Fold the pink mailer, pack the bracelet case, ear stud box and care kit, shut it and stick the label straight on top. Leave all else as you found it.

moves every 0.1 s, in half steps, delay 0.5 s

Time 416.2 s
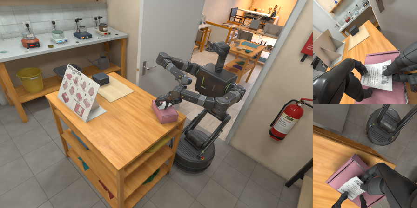C537 R552715543425547453542588521000t514541625i524553625m506552625r490543556l478541551e531653613 L536717530499600500585501447045t515484624i524423625m506424624r490460566l479461560e626668482

Lt501500501
R503498501t500506498i500499499m500499499 Lm500496502
R503490501t499500500i500499500m500501500 Li501498500m500495502
R503488501t500499500i500501500
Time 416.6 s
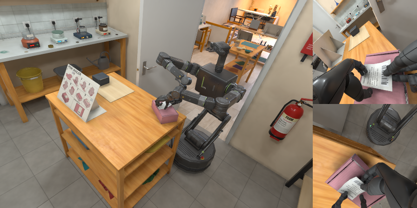C537 R552715543425547453542588521000t514541625i524552625m506552625r490543556l478541551e531653613 L536718530498600501585502447045t515484624i523424625m506424624r490460566l479461560e627668482

Rt500498500i500501500m500501500 Li501497500m500495502
Rt500498500i500502500m500502500 Lm500494502
Rt500497500i500503500m500503500
R502496499t500492500i501509500m500509499r500499502l500500502 Li500498501
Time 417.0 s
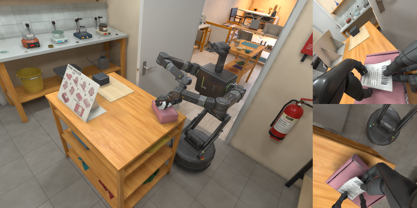C537 R552715543425547453542588521000t514541625i524553625m506553625r490543556l478541551e531653614 L536717530498600501585502447044t515484625i524424625m506424625r490460566l479461560e627668482

Rt501493499i500510499m500509498r500498506l500499503 Lt500501500i500498501m500493503
Ri499508499m500508498r500499505l501498506
Ri499501500l500499504 Lt500501499
R508500504i500497501m501506500r500500502l500500502
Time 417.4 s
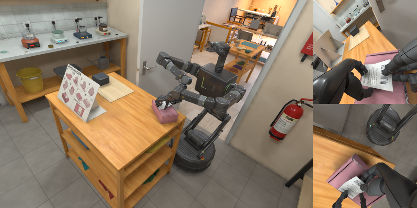C537 R552714543425547453542588521003t514538625i524556625m506556626r490543556l478541551e532653614 L536717530498600500585502447045t515483625i524423625m506424625r490460566l479461560e626668482

R513500506m501507501r500500502l500500502 Lm500492502
R520500508i500498500
R525500512m500506501r500500502 Li499497500m500491502
R532500514r500500502l501500502
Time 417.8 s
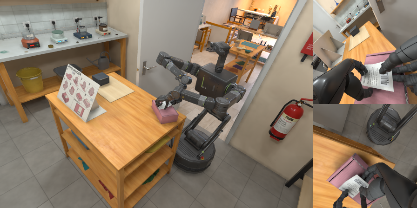C537 R551713543425546453542588521017t515532624i524566625m506561624r490541561l478540556e532652614 L536717530498600501585502447045t515484625i524423626m506424625r490460566l479461560e627668482

R535498515 Lt500499501
R539498516r500499501 Lm500490503
R537496515i499498499
R524494509m500499501r500499501 Li500497500
